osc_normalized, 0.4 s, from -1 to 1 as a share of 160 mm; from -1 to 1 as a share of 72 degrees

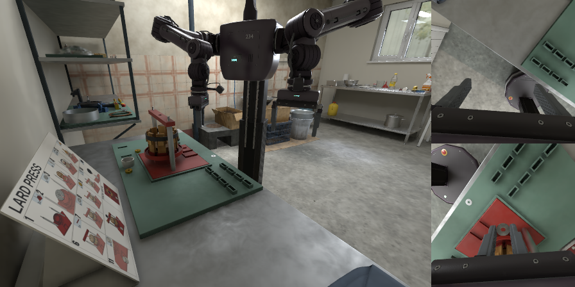R 465 -43 224, 0 0 -100, 96 27 0, 23. L 505 331 265, 0 0 -100, 0 -100 0, 110. Base. Camera 1145 410 451, -81 -45 -36, -49 87 0

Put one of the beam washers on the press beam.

[0.401, -0.306, 0.412, 0.000, 0.000, 0.000, 1.00, 0.000, 0.000, 0.000, 0.000, 0.000, 0.000, -1.00, 0.000, 0.000, 0.000]
